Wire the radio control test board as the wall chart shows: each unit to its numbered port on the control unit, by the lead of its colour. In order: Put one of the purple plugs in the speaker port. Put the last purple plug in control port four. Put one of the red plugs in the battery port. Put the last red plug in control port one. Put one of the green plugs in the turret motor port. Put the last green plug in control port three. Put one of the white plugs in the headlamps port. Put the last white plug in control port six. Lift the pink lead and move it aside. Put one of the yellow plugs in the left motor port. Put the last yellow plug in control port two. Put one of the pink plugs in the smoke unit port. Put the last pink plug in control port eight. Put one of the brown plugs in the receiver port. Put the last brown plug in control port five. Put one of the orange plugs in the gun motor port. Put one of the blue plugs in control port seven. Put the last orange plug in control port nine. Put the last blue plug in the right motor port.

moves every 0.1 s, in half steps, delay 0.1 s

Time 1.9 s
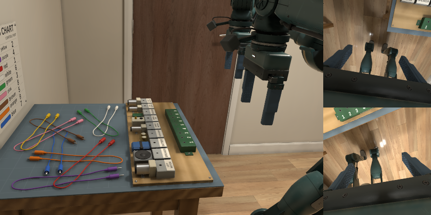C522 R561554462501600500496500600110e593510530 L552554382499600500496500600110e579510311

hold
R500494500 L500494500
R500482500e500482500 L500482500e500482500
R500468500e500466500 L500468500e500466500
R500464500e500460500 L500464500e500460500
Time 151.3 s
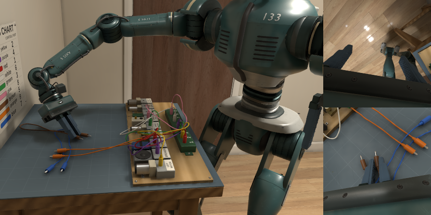C522 R439607443557577471455500411010e457528502 L576557342499600500428500570110e650515349

R523432525481462510500
R528438528466438515500
R531450530459426515500e505478535
R530458531457424514500e508478530
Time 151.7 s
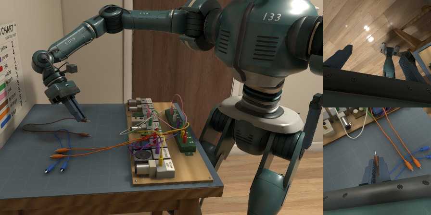C522 R443594448560577476487480403010e457521511 L576557342499600500428500570110e650515349

R530466531455422513500
R529472533456422512500
R529476530456424509500
R529478530455424506500
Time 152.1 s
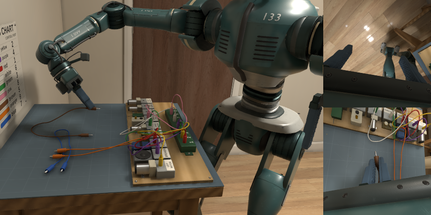C522 R450587455563576487541452422010e459518517 L576557342499600500428500570110e650515349

R530482531452422502500
R530484531453424501500
R530488531452424500500
R530488531451424497500
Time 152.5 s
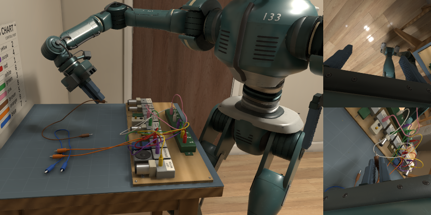C522 R456583461566575497572435475010e460518522 L576557342499600500428500570110e650515349

R530490531450424494500e506498513
R530492531449424492500
R530494531449426489500
R530498531450428487500
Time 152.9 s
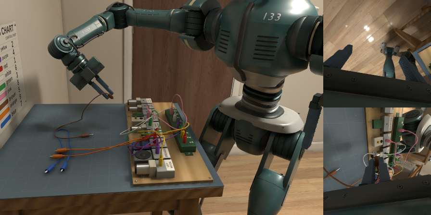C522 R463581468569572508564435540010e461519526 L576557342499600500428500570110e650515349

R532500532451428485500
R534502533449428484500
R535504532448428482500
R535508532448428479500
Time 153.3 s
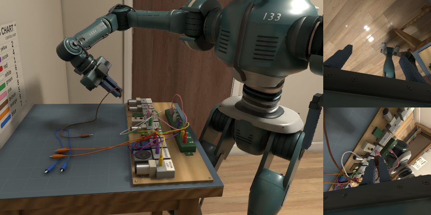C522 R470581475570569518523454586010e463521530 L576557342499600500428500570110e650515349

R537514533450430475500
R538520534451434474500
R541532533459448479500
R541540528472464484500e506506513
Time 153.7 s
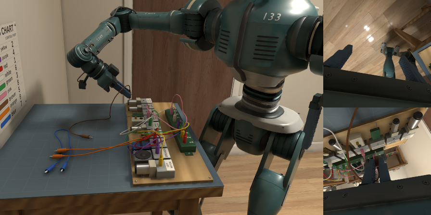C522 R478584482570565528472489595010e464523533 L576557342499600500428500570110e650515349

R535540520486480492500e503502506
R522530510
R511520504
R505514503
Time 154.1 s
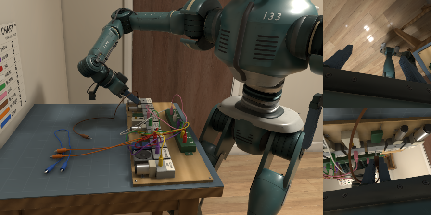C522 R484592486570564531459500591010e465524534 L576557342499600500428500570110e650515349

hold
hold
hold
hold
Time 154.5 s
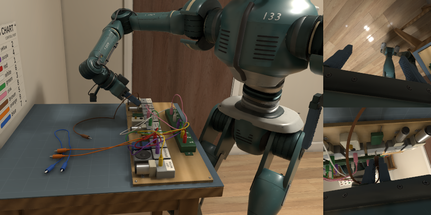C522 R485593486570564531460500592010e465524535 L576557342499600500428500570110e650515349

hold
R508484502
R519472507
R531484514
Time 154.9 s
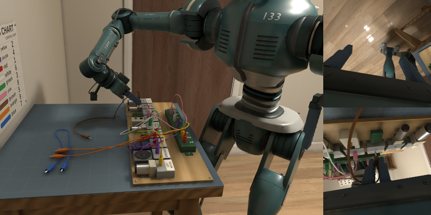C522 R486591486570564531460500592010e465524535 L576557342499600500428500570110e650515349

R538508518
R530526513
R515532506
R503526502
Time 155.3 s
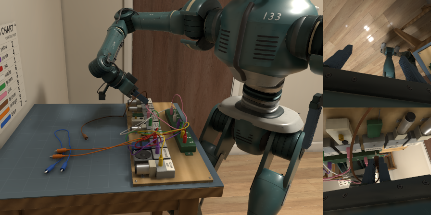C522 R492593489570564531460500592010e468524539 L576557342499600500428500570110e650515349

R500516500
R500512500
R500514500
R500516500
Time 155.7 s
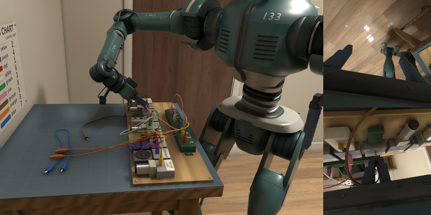C522 R492597489570564531460500592010e467525538 L576557342499600500428500570110e650515349

R500518500
R500520500
R500520500
R500518500
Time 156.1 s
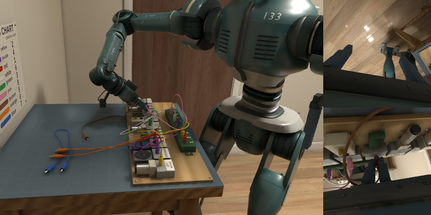C522 R492599489571563531460500591010e466526536 L576557342499600500428500570110e650515349

hold
R500504500
R500500500
R500498500
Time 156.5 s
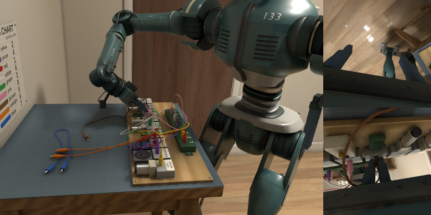C522 R492600489571564531460500592010e466526536 L576558342499600500428500570110e650515349

hold
hold
R500498500500500500510
R500498500500500500507
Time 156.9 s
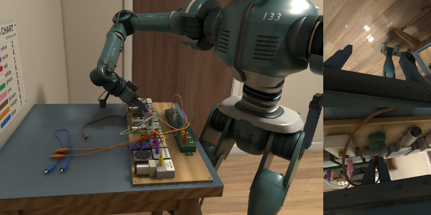C522 R492600489570564531460500592011e466526537 L576557342499600500428500570110e650515349

hold
hold
hold
R495494497
R485486494
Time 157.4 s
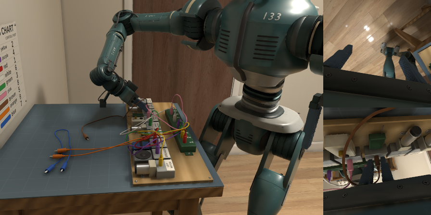C522 R492600489570564531460500592017e466526537 L576557342499600500428500570110e650515349

R473474487
R463464483500502500500
R462442478507512504500
R464428475516524509509
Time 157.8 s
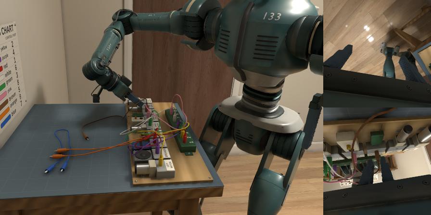C522 R486593486570564530461499592017e466525536 L576557342499600500428500570110e650515349

R465438473529546517500
R468460472541564521500e500484507
R468476472545572522500e501486505
R469484470547574518500e501490505
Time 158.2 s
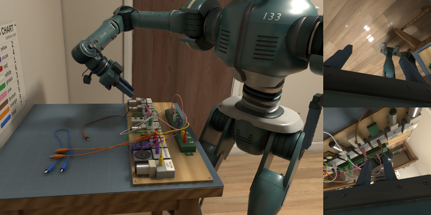C522 R479582480571568520498474597026e466522537 L576557342499600500428500570110e650515349

R470490471547578515500
R470494471546578513500
R472496472546578508500
R472498472545578505500
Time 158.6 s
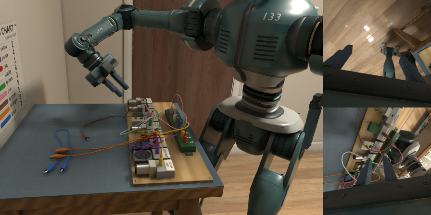C522 R472579474570572504551447568026e467520538 L576557342499600500428500570110e650515349

R470502471546580501500
R470504471545580498500
R472506472542580495500
R472506472542580492500
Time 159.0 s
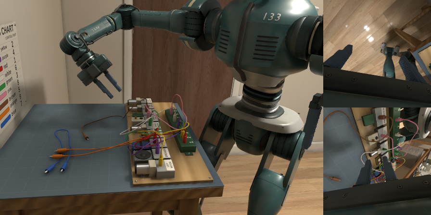C522 R466580468567574488574434510026e467520538 L576557342499600500428500570110e650515349

R472508472542580487500e498496499
R472510472542580483500e497494498
R472512472539580481500e498498499
R474514473538578478500
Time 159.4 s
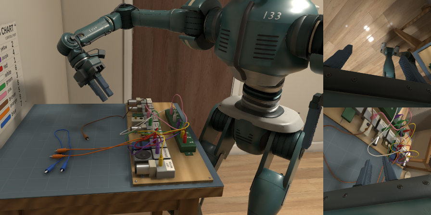C522 R460582462562573473555434449026e467520538 L576557342499600500428500570110e650515349

R472514472538578474500
R472516472535578472500
R474518473534580469500
R475518476533578466500
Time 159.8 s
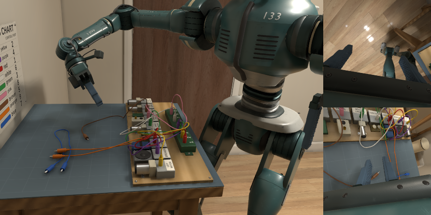C522 R454585456556571458503448415026e466520537 L576557342499600500428500570110e650515349

R474522473532576461500
R474524473528576459500e492500491
R476528477525572457500e493498492
R476530477522568457500
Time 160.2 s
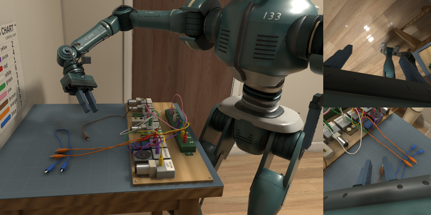C522 R449590451548568444443476421026e466521536 L576557342499600500428500570110e650515349

R480534482518552464500
R485534487511536476500
R491528492506518490500
R498518496502506497500
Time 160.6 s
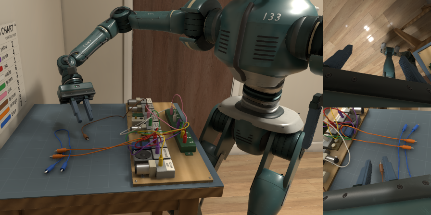C522 R445597448542564436417499444026e464522533 L576557342499600500428500570110e650515349

R498508499
R500502500
hold
hold
R498516499500500500495
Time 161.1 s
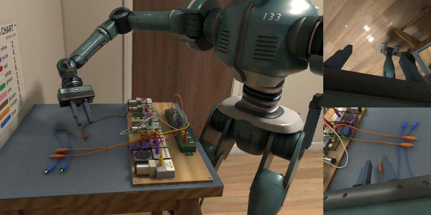C522 R445599447542564436416500445026e464523532 L576557342499600500428500570110e650515349

R498534499
R499546497
R498546499
R500536500
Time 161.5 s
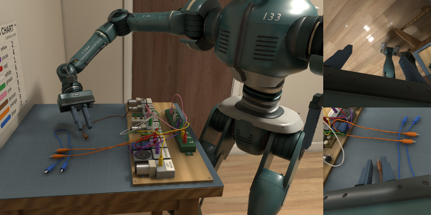C522 R445605447542564436416500445021e463525529 L576557342499600500428500570110e650515349

R499522502
R500510500
R500502500500502500479
hold
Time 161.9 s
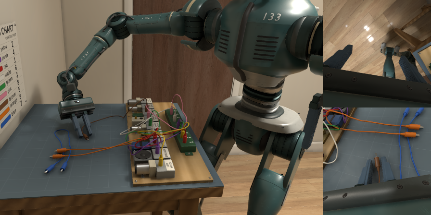C522 R445610447542564436416500445021e462528527 L576557342499600500428500570110e650515349

hold
hold
hold
R500490500
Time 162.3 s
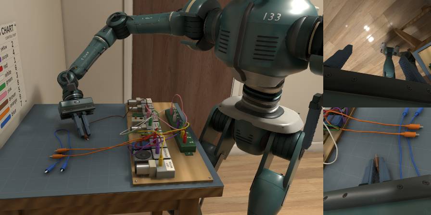C522 R445610447542564436416500446010e462528527 L576557342499600500428500570110e650515349

R500476500500498500500
R509450501499496502500
R519428504496490507500
R531416506489470524500
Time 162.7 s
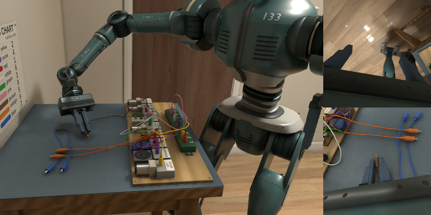C522 R445605447542564436417500445010e463526529 L576557342499600500428500570110e650515349

R542416508481448540500
R545426510476434546500
R545440510473430547500
R545454510471428546500
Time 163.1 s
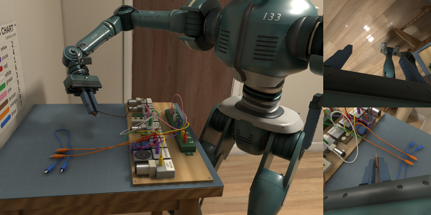C522 R453587449546568442442474423010e467521539 L576557342499600500428500570110e650515349

R545460510470426545500
R544466512469424542500
R543472509468424539500
R543476509467424537500
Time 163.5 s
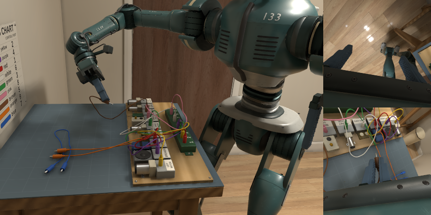C522 R463578451551572454502445416010e469520542 L576557342499600500428500570110e650515349

R545478510467422534500
R545482510464422530500e498490496 Le499500502
R545486510463420527500
R545488510462418526500
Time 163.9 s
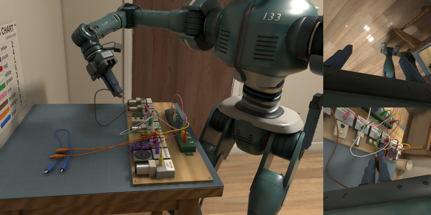C522 R472574453556576466557435449010e469519542 L576557342499600500428500570110e650515349

R545492510462420522500
R545494510461420519500
R545498510460420516500
R547500511460418514500
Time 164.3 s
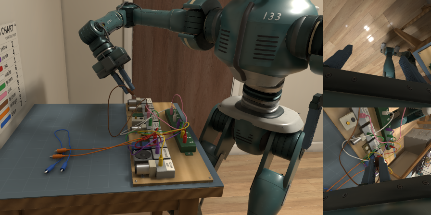C522 R481572455560577479580441510010e468518540 L576557342499600500428500570110e650515349

R547504511459418511500
R547508511457418507500
R550512510458418505500e490496481 Le502500501
R551516511457418503500e488496477
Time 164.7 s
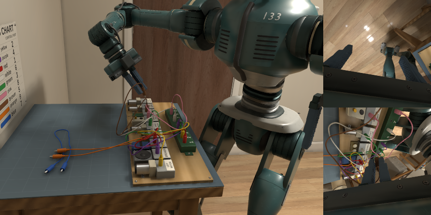C522 R491572458562578492559460570010e466519537 L576557342499600500428500570110e650515349

R551524511456418500500
R554536510456420496500
R556548511462428494500
R552560509474452497500
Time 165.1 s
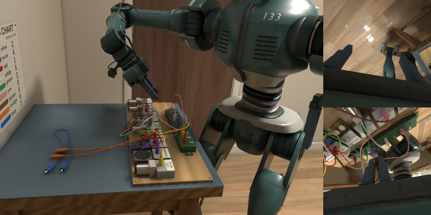C522 R503578460564577505507488599010e464520532 L576557342499600500428500570110e650515349

R544564507489480498500
R529554505
R514536504
R506522501
